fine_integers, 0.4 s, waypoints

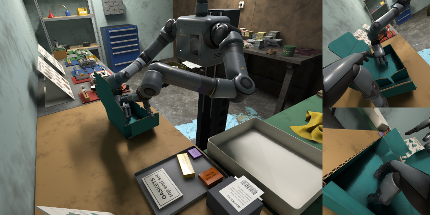R 559 -31 20, 20 5 -98, -12 99 3, 52, tips 17 13 124, 27 81 125, 6 81 125, -16 81 121. L 534 172 166, -4 -16 -99, -29 95 -14, 96, tips 17 36 107, 32 -130 106, 6 -131 107, -20 -130 104. Base. Camera 797 857 597, -42 -76 -50, -86 50 -5
55906,-3111,2042,-1740,29288,574,5179,1659,1269,12372,2665,8091,12467,560,8105,12458,-1561,8065,12085,53408,17233,16558,4521,-30334,2281,9600,1691,3610,10740,3182,-12994,10645,560,-13080,10736,-2045,-13021,10399,0,0,0

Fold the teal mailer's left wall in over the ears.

55776,-3170,203,-1762,29354,0,5912,1666,1316,12381,2761,9456,12409,560,8038,12457,-1515,8056,12088,53639,18667,16314,4322,-30651,2972,9600,1690,3163,10977,3180,-12575,10858,560,-12883,10797,-1948,-12442,10972,0,1,0
